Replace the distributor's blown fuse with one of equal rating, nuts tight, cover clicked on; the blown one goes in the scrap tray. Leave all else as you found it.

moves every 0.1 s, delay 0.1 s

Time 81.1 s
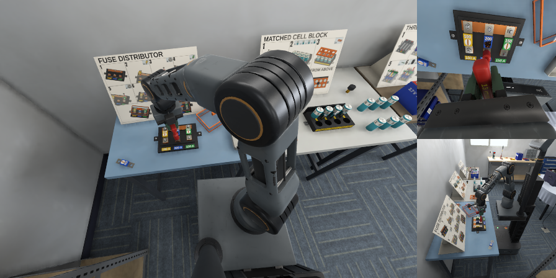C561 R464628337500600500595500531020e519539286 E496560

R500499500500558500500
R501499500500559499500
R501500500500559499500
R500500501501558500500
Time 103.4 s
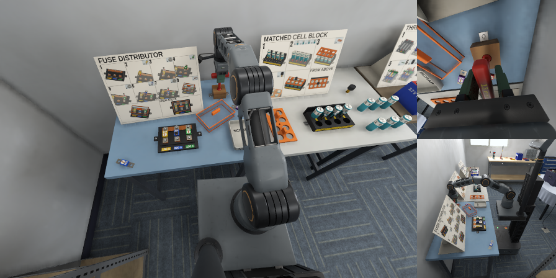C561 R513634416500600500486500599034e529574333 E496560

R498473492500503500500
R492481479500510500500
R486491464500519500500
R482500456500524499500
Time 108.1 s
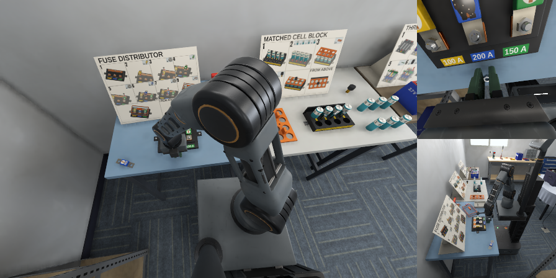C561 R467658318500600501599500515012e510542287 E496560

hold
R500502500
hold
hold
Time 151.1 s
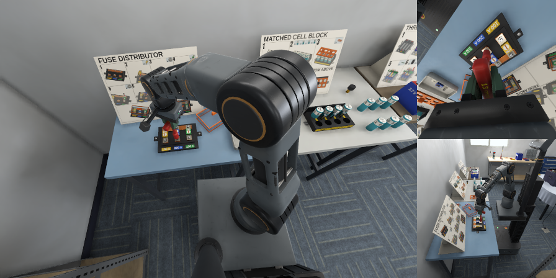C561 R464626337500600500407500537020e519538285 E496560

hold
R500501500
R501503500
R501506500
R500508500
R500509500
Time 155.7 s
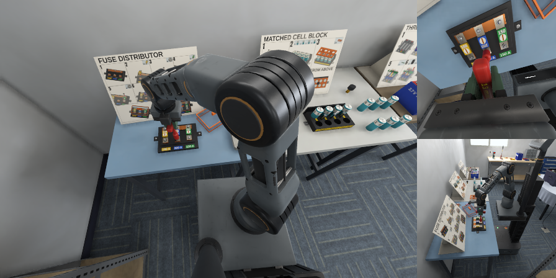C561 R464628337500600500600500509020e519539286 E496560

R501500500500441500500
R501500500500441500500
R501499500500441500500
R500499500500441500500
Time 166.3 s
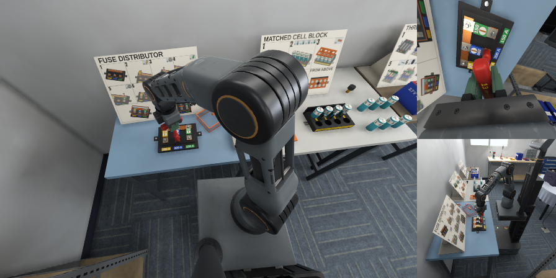C561 R464630337500600499538499407020e518539287 E496560

R501499500501558500500
R501499500501556500500
R501499500501550499500
R500495501500529499500
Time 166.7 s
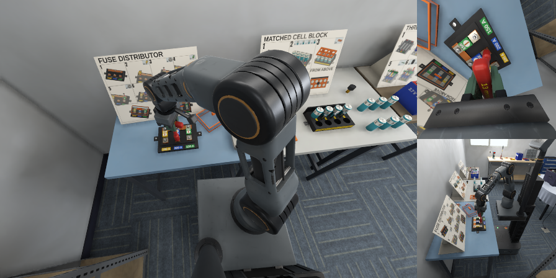C561 R464630337499600500465500406020e518539287 E496560

R500491501500504500500
R500493500500479500500
R500497499501461500500
R500499500500450500500
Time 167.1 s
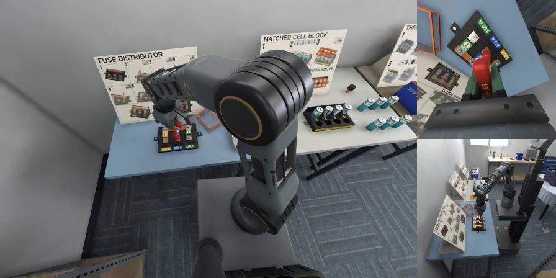C561 R464628338500600500471500404020e519539286 E496560

R500499500499445500500
R500500500499442501500
R500500499500441501500
R500499499500441501500
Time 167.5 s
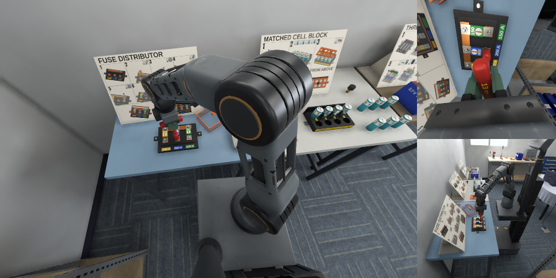C561 R464628337500600500551500414020e519539286 E496560

R500499500500441500500
R500499500500441500500
R500499500499441500500
R500499499499441500500
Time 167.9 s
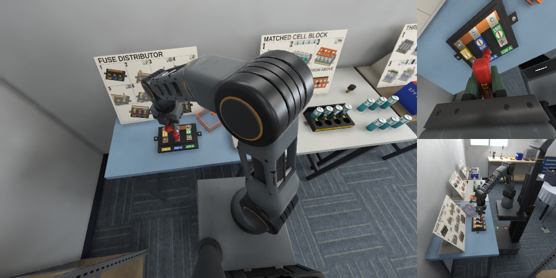C561 R464628337500600500599500487020e519539286 E496560

R501500500500442500500
R501500500500441501500
R501499500500441501500
R500499500500442500500
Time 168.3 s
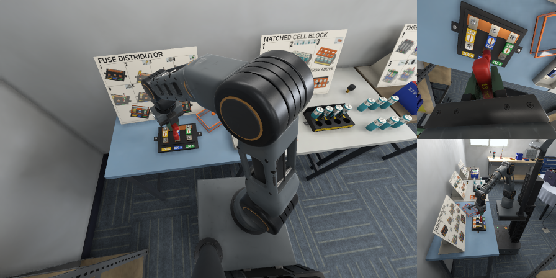C561 R464628337500600500572500569020e519539286 E496560

R500499500500441500500
R501499500499441500500
R501499500500442500500
R500500500500442501500
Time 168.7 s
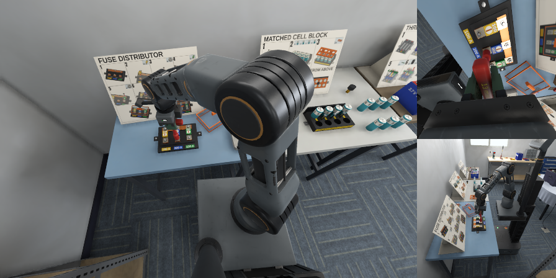C561 R464628337500600500492500600020e519539286 E496560

R500500500500441501500
R501499501500441500500
R501499500500442500500
R500499500499447500500
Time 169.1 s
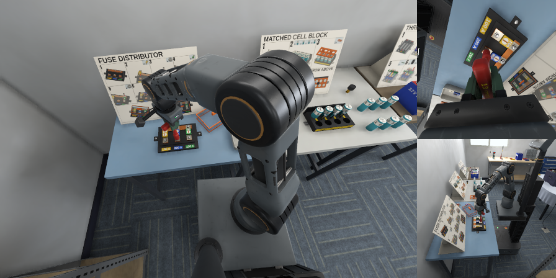C561 R464628337500600500417500556020e519539286 E496560

R500499500500454500500
R500499501500469501500
R500500500500484500500
R500501500500494500500
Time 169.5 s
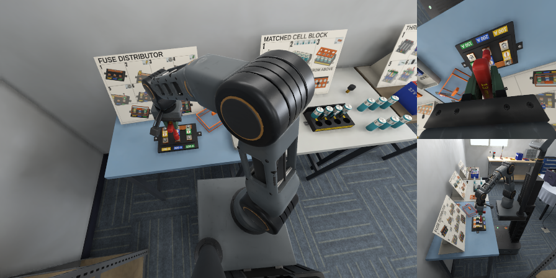C561 R464628338500600500400500502020e519539286 E496560

R500502500
R500505500
R500507500500500500500
R500506500
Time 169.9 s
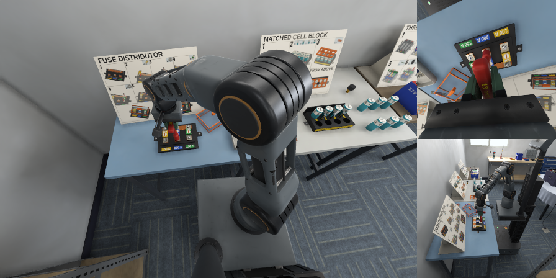C561 R464630337500600500400500498020e518539287 E496560

hold
hold
R501499500500523500500
R501499500500547500500
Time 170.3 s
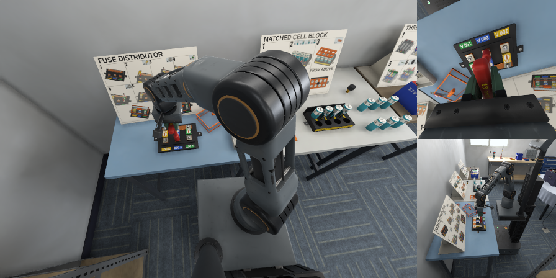C561 R464631337500600500400500503020e518539287 E496560

R500499500500557499500
R500499500500558499500
R500499499500558499500
R500499499500558500500
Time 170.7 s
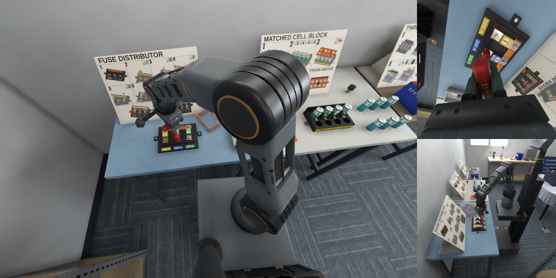C561 R464631337500600500437500577020e518539287 E496560

R500499499500558500500
R500499500500559500500
R500499500500559500500
R499499500500558500500
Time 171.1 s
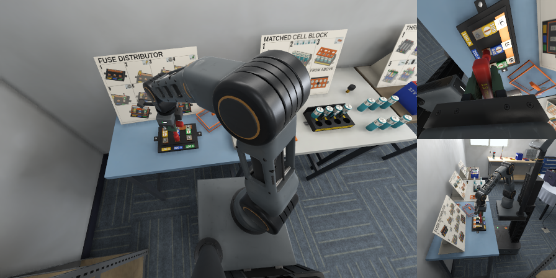C561 R464631337500600500520500598020e518539287 E496560

R499499500500559500500
R499499500500559500500
R499499500500559500500
R500499500500558500500
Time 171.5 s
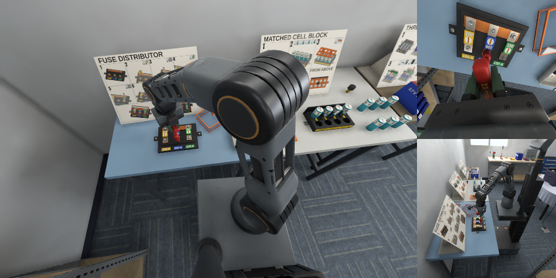C561 R464631337500600500589500546020e518539287 E496560

R500499500501559500500
R500499501501559500500
R500499501500560500500
R500499501500559500500
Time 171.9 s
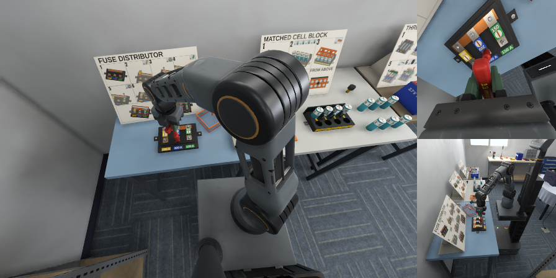C561 R464630337500600500591500459020e518539287 E496560

R500499501501557500500
R500499501501554500500
R500499501501534500500
R500499501500515499500
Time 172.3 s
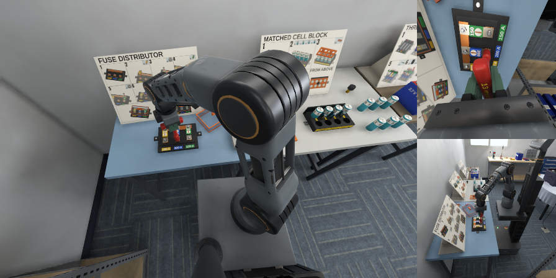C561 R464630337500600500537500407020e518539287 E496560

hold
hold
R500499501500497500500
R499498501500492500500
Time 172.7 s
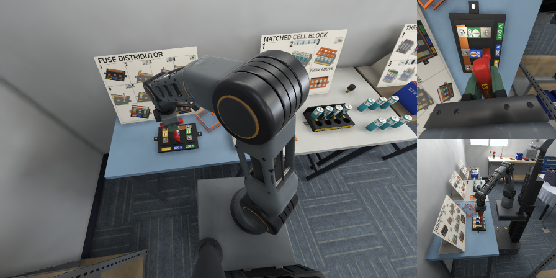C561 R464630337500600499534500406020e518539287 E496560

R499492500501493500500
R500485500501494500500
R500488501501479501500
R500495502500461500500
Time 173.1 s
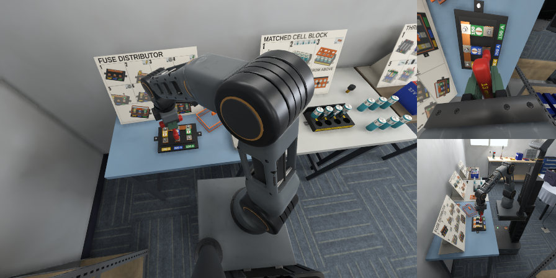C561 R464626338500600500546500411020e519539286 E496560

R499498504500449500500
R499498505499445500500
R500498507499443500500
R499498509500441501500
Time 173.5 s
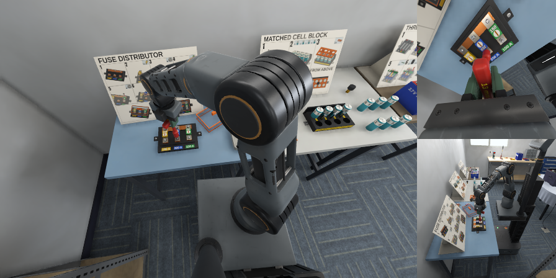C561 R463626339500600500595500468020e519539286 E496560

R499498509500441501500
R500498510500441500500
R500498511500441500500
R499499512500442500500
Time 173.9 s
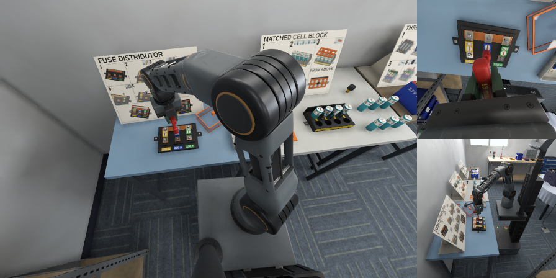C561 R463625344500600500584500554020e518540289 E496560

R499500512500442500500
R499501511500441501500
R499501510500441501500
R499501509500441500500
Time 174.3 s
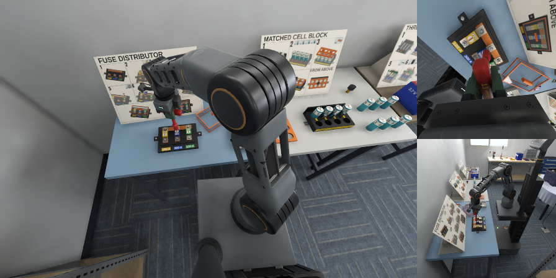C561 R462625349500600500511500599020e516541292 E496560

R499501508500441500500
R500502507500441500500
R500502505500446501500
R500501503500453501500
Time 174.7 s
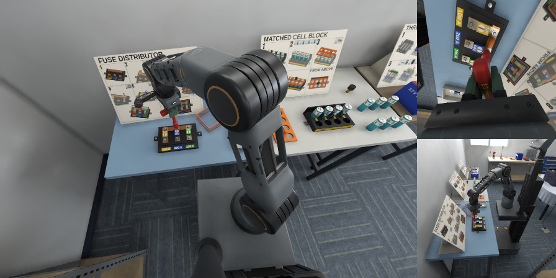C561 R462626352500600500430500572020e515543294 E496560

R500500502500468500500
R500500501500484500500
R500502500500494500500
R501503499
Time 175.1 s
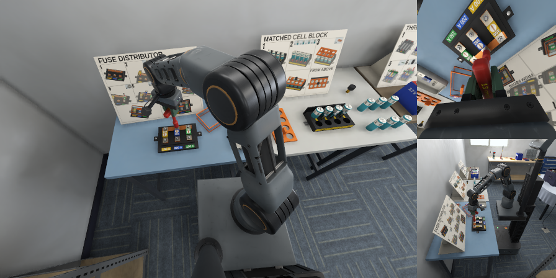C561 R462627353500600500408500538020e514543295 E496560

hold
R500500500500500500500
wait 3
R500501500
R500505500
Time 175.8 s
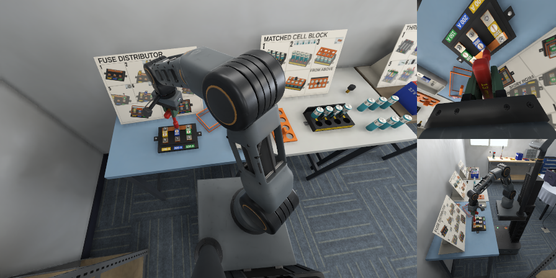C561 R462628353500600500407500538020e514544295 E496560

R500509500
R500507500
hold
hold
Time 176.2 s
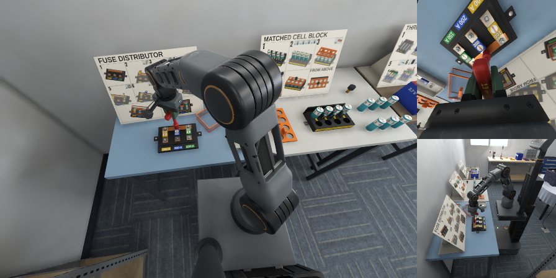C561 R462631353500600500407500538020e513544296 E496560

R500499500500513500500
R500499500500529500500
R500499500500543500500
R500499500500553499500
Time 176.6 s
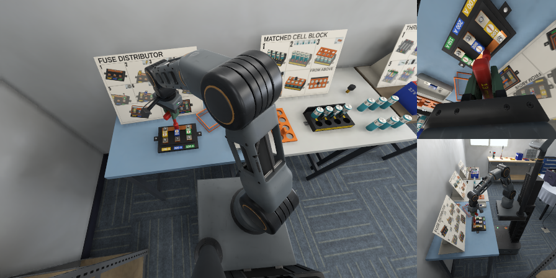C561 R462631353500600500417500556020e514544296 E496560

R500499500500557499500
R500499499500559500500
R500499499501559500500
R500499499500558500500
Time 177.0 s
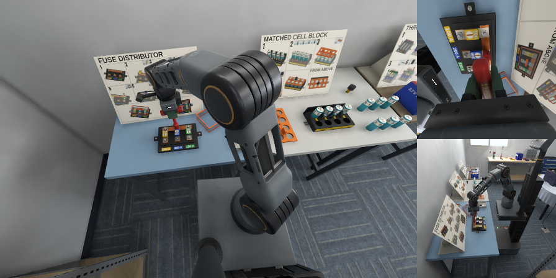C561 R462631353500600500487500599020e513544296 E496560

R500499500500559500500
R500499500500560500500
R499499500500559500500
R499499500500558500500
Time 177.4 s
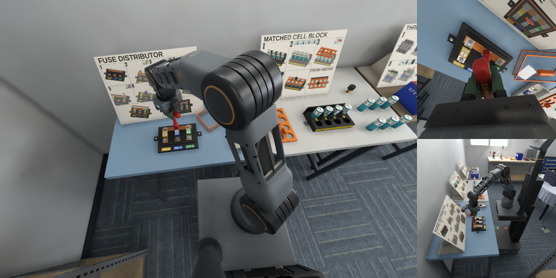C561 R462631352500600500569500572020e514544296 E496560

R500499500500559500500
R500499500500559500500
R500499501500559500500
R500499501500558500500
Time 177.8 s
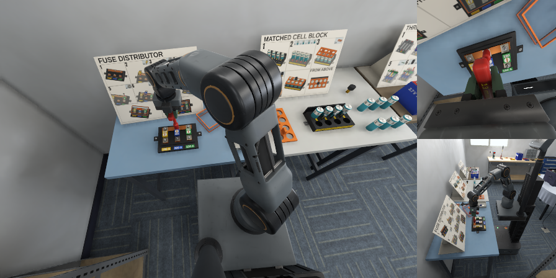C561 R462631352500600500600500491020e513544296 E496560

R500499500501558500500
R500499500501559499500
R500499501501559499500
R500499501500559500500
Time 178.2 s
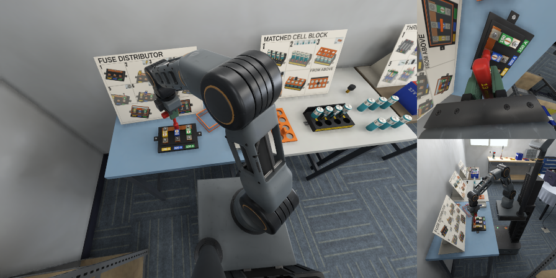C561 R462630353500600500557500418020e513544296 E496560

R501500501501559500500
R501500500501558500500
R500499500501547499500
R500498501500535499500
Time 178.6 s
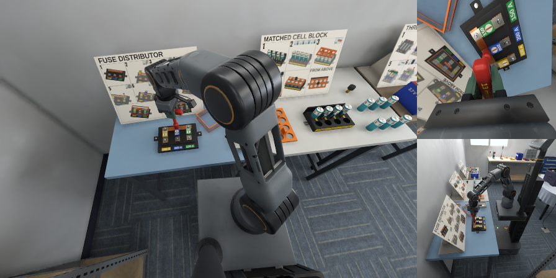C561 R462630353500600500463500407020e513544296 E496560

R500494501500517500500
R501490500501499500500
R500491500501479500500
R500496500500461500500
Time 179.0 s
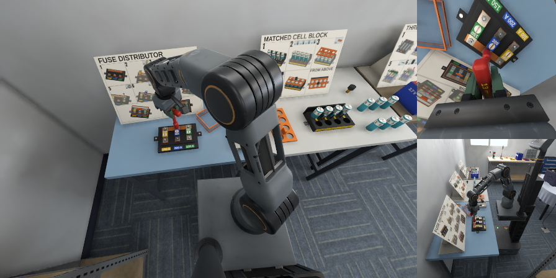C561 R462628353500600500446500416020e514544295 E496560

R500500500499449500500
R500500499499445500500
R500499499500443501500
R500499500500441501500
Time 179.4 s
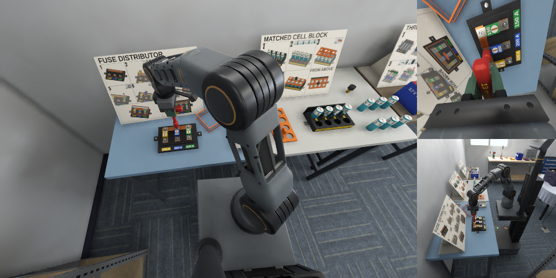C561 R462628353501600500513500401020e514544295 E496560

R500499500499441500500
R500500500499442500500
R500500499500441501500
R501499499500441501500
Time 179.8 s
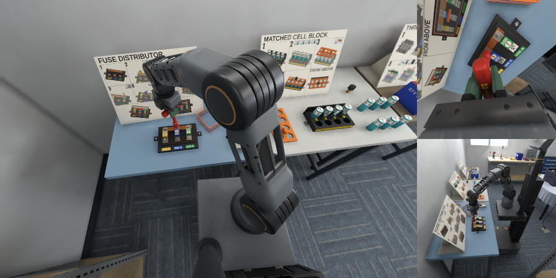C561 R461628353500600500585500447020e514544295 E496560

R501499500500440500500
R500500500500441500500
R500500500500441500500
R501499500500442500500
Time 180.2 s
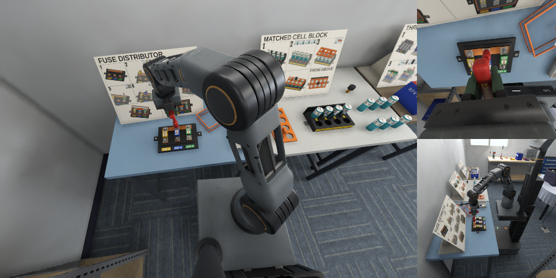C561 R462628353500600500594500534020e514544295 E496560

R501499500499442500500
R501499500499441500500
R500499500500441501500
R500499500500441501500
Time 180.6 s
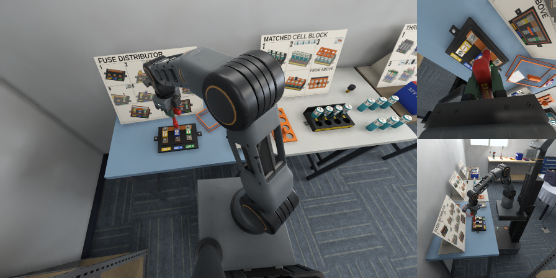C561 R462628353500600500522500598020e514544295 E496560

R501499500500441500500
R501500500500440500500
R500500500500441500500
R500499500500443501500
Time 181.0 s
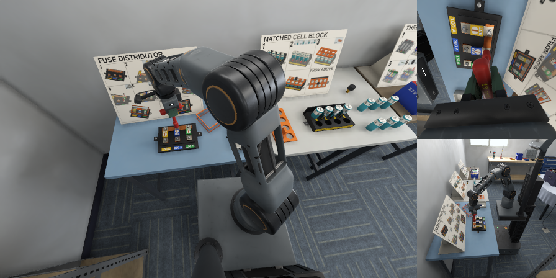C561 R462628353500600500437500578020e514544295 E496560

R500499500500447501500
R500499501500454500500
R500499501500469500500
R500500500500484500500
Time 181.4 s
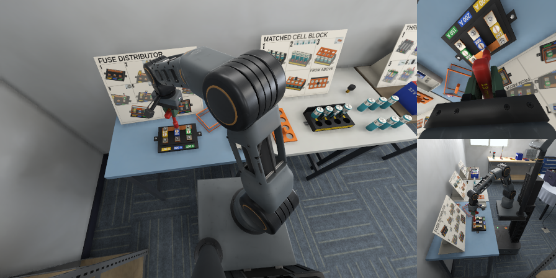C561 R462628353500600500402500521020e514544295 E496560

R500501499500494500500
R500502500500498500500
R500506500
R501509500
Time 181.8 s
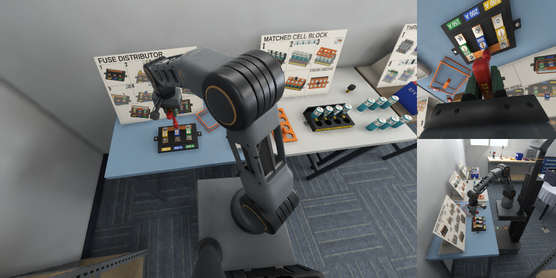C561 R462628353500600500400500506020e514544295 E496560

hold
R500501500
hold
hold
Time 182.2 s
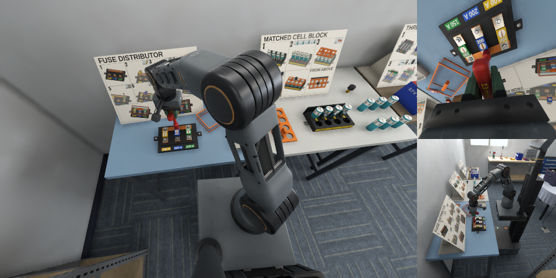C561 R462631353500600500400500506020e513544296 E496560

R500499500500523500500
R501499500500545500500
R501499500500555500500
R500499500500557499500
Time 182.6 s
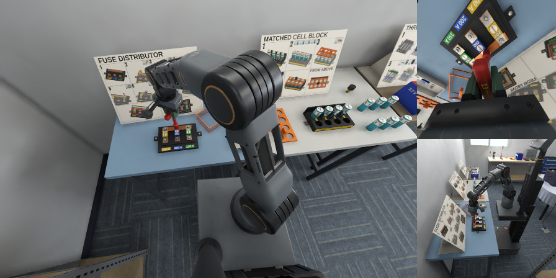C561 R462631353500600500412500548020e514544296 E496560

R500499500500559499500
R500499499500559499500
R500499499500558500500
R500499500500558500500
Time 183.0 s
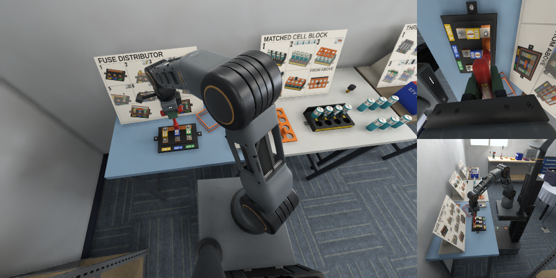C561 R462631352500600500482500598020e513544296 E496560

R500499500500559500500
R500499500500559500500
R500499500500559500500
R499499500500559499500
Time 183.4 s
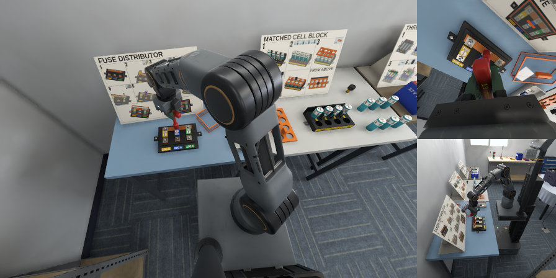C561 R462631352500600500565500576020e514544296 E496560

R499499500500559499500
R500499500501558500500
R500499500501559500500
R500499501500559500500
